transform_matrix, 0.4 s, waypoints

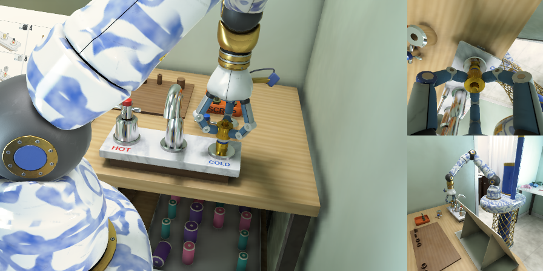R 442 -194 945, 0 0 -100, -100 10 0, 28, tips 0 -23 132, 19 11 132, -18 10 132. Base. Camera -282 -191 1372, 85 4 -52, 11 -99 10
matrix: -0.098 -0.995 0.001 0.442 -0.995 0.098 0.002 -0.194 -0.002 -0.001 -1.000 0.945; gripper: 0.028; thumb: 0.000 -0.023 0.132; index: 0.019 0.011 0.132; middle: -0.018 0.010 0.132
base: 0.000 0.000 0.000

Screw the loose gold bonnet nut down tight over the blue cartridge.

matrix: -0.097 -0.995 0.002 0.441 -0.995 0.097 0.002 -0.194 -0.002 -0.002 -1.000 0.935; gripper: 0.013; thumb: 0.000 -0.017 0.128; index: 0.008 0.005 0.126; middle: -0.009 0.006 0.127
